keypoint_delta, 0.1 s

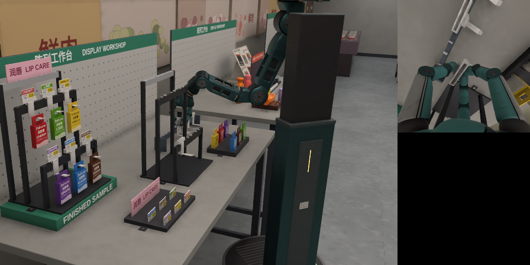R -67 587 1879, -12 99 5, 93 13 -35, 10, tips 0 -24 153, 7 4 148, -7 4 147. Base. Camera 700, 1 32 95, 100 -3 0

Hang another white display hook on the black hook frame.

R530482466518502495499498503t500519492i492495495m506496496 B500500500
